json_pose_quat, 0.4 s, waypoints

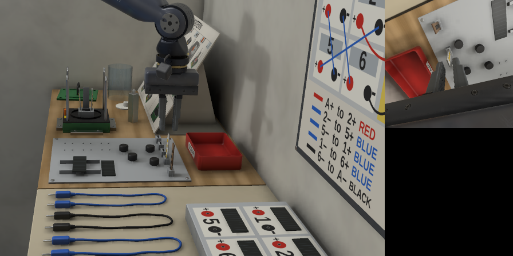R 613 -247 896, 0 0 -100, -100 5 0, 17. Base. Camera 425 -1413 1283, 19 93 -31, 98 -18 7
{"arm": {"position": [0.613, -0.247, 0.896], "rotation": [0.000, -0.689, 0.725, 0.001], "gripper": 0.017}, "base": [0.000, 0.000, 0.000]}

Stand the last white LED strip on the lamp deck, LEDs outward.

{"arm": {"position": [0.614, -0.246, 0.894], "rotation": [-0.001, -0.689, 0.725, -0.001]}}
